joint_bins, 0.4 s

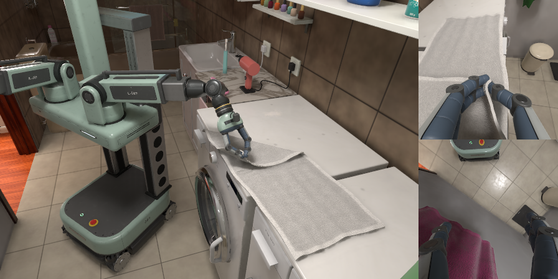R joints -22 103 261 0 -103 -67, 664 85 927, 0 0 -100, 0 100 0, 126, tips 0 -75 146, 12 74 147, -12 74 147. L joints 105 98 65 30 -64 34, -1 791 916, 29 64 -71, 83 -54 -14, 0, tips 0 3 145, 12 -6 148, -12 -9 145. Torso joints 511. Camera 695 1103 1497, -69 -44 -57, -54 84 1

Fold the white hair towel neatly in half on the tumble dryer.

128 128 128 128 128 128 255 128 128 128 128 128 128 128 128 128 129 141 113 91 133 185 0 128 128 128 128 128 128 128 128 128 128
